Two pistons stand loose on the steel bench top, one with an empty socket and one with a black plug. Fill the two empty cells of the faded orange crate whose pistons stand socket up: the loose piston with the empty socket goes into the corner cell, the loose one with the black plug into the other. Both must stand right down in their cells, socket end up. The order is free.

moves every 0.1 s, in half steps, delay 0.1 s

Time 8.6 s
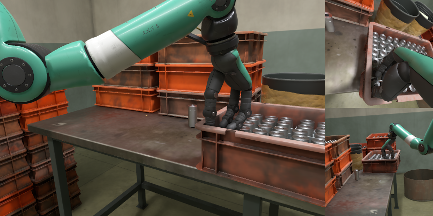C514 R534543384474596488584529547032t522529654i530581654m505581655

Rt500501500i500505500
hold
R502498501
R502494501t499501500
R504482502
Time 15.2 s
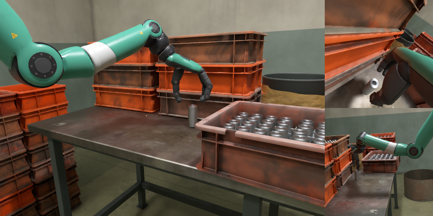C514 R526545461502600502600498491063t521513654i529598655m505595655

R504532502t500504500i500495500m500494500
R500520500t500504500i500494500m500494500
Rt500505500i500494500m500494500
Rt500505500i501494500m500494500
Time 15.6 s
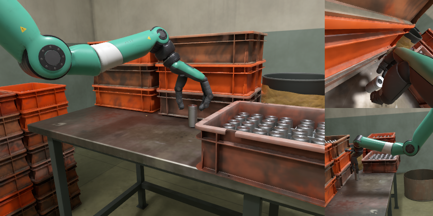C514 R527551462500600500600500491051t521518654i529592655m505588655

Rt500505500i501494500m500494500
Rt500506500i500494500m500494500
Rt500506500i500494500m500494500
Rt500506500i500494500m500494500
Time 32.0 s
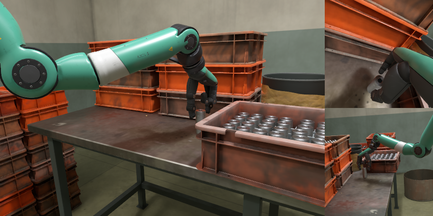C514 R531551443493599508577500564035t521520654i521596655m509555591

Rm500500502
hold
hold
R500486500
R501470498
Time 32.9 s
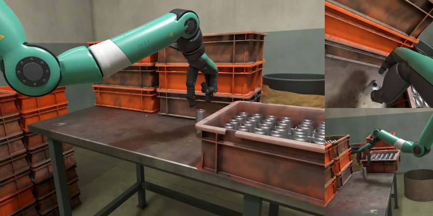C514 R531538442494599509577499564036t521519654i521596655m509554592

R503456499
R500472500
R500486500
hold
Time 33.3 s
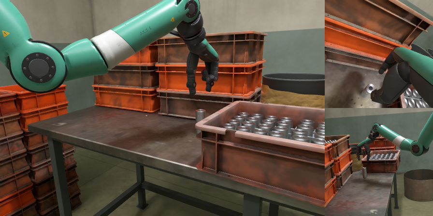C514 R531531442493599508577500564036t521519654i521596655m509554592

hold
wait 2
Rt500497500i500505501m500500505
Rt500487501i503516501m499503524
Rt501479501i505522501m497529551
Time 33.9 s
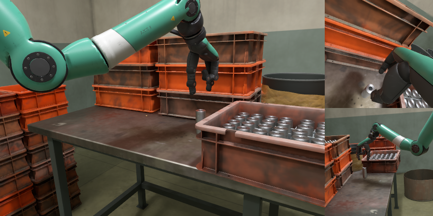C514 R531531442493599508577500564043t521515654i522603656m508554601

Rt501476499i506526497m497566553
Rt500480497i506518497m499563533
Rt500487497m500541509
Rm500519500
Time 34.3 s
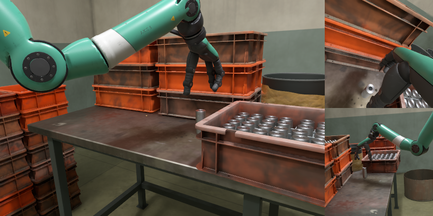C514 R531531442493599508577500564115t521489652i529629653m506620654

Rm500511500
Rm500506500
hold
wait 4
R495500497503506499500t500505501i500496501m500498500
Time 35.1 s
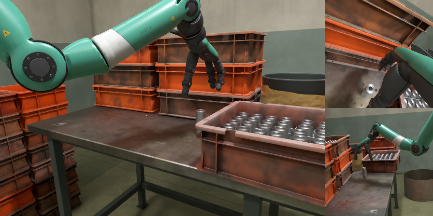C514 R531531442493599508577500564119t522486652i530630653m506630654

R489502494505512496500t500512501i500489501m500493500
R487504491509520491500t500517501i500484501m500488500
R485504490511526488500t500514500i500487500m500487500
R483504489512530486500t500506500i500495500m500488500
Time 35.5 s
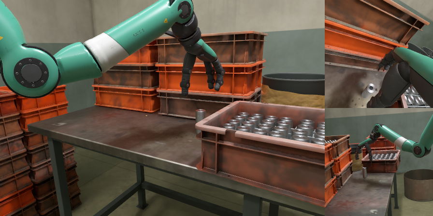C514 R529531441499599514583493555097t522501653i530616655m506620654

R482504491514532487500t499503500i500496500m500495500
R483506493515532485500i500499500m500500501
R486506492513530484500t500501500i500498500m500498500
R483504493512530486500
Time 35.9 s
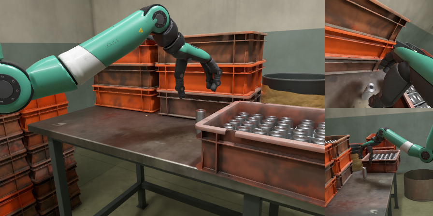C514 R527532440514596523592479532087t521505653i530611654m506614655

R484504491514532487500
R483506493514532487500
R483506493512530486500
R483506493512530486500
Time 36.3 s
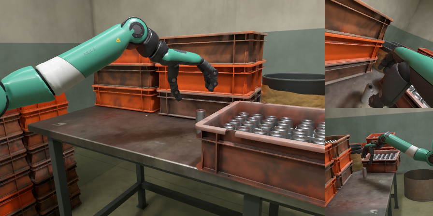C514 R524533438530591527594467506085t521505653i530611654m506611654

R483506493511528488500
R487506495509520491500
R491504495506512494500
R495502497502506496500
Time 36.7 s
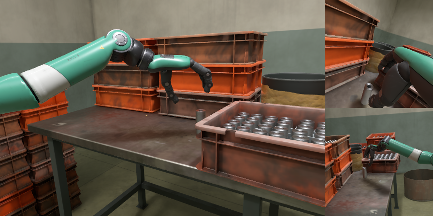C514 R521534437542586528591460487085t521505653i530611654m506611654

hold
hold
hold
R509504505496500507500t500504500i500497500m500497500
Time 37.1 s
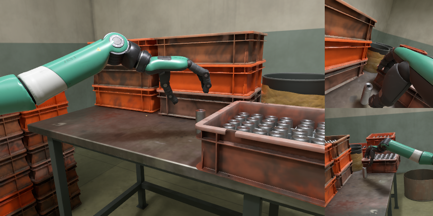C514 R521534437543586528590459485085t521505653i530611654m506611654

R516510509492500514500t500506500i500495500m500495500
R522514514487500520500t500506500i500495500m500495500
R524516515484500525500t500505500i500495500m500495500
R525516516482500529500t500505500i500495500m500495500
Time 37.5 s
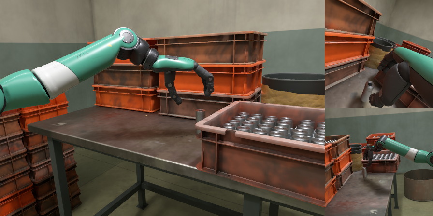C514 R525537439531593520595471488073t522512653i530605654m506605654

R524516515480500528500t500505500i500495500m500495500
R525516516479500530500t500504500i500495500m500495500
R525518516481500531500t500504500i500495500m500495500
R525528516484500525500t500504500i500495500m500495500
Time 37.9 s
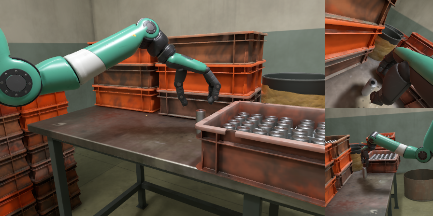C514 R529542442508599506599492491061t522517653i530599654m506599654

R520538513488500518500t500504500i500495500m500495500
R511538508t500504500i500495500m500495500
R503532504499500502500t500503500i500495500m500495500
R500518500t500504500i500495500m500495500
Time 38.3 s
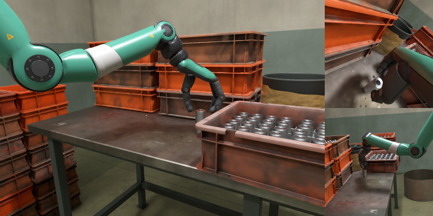C514 R532550443499600500600501491050t522521653i530592655m506592654

R500506500i500495500m500495500
Rt500504500i500495500m500495500
Rt500504500i500495500m500495500
Rt500504500i500495500m500495500
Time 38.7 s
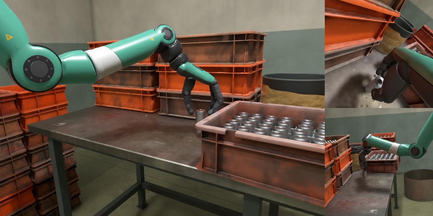C514 R532550443500600500600500491040t522526653i530586655m506586654

Rt500504500i500495500m500495500
Rt500504500i500495500m500495500
Rt500504500i500495500m500495500
Rt499504500i500495500m500495500
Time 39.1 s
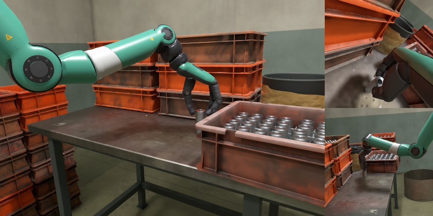C514 R532550443500600500600500491029t522530653i530580655m506580654

Rt499500500i501500500m500495500
Rt500502500i500499500m500500499
Rt501507499i500497499m500500499
Rt501506499
Rt500506499i500496499m500497500
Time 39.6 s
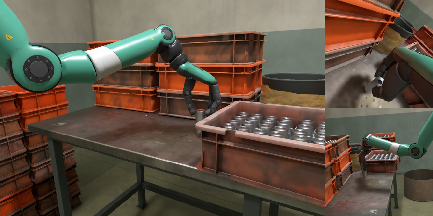C514 R532550443500600500600500491027t522531653i530579655m506579654

R500498500i500495499
R500484500m500497499
R500462500500502500500t500506499
R500434500500504500500t501507499
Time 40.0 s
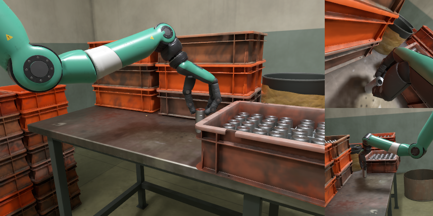C514 R531547443500600500600500490027t522531653i530578655m506578655

R500410500500508500500t501508499
R500396496499510502500m500497499
R503394490499510502500
R505404469499510502500i500495498
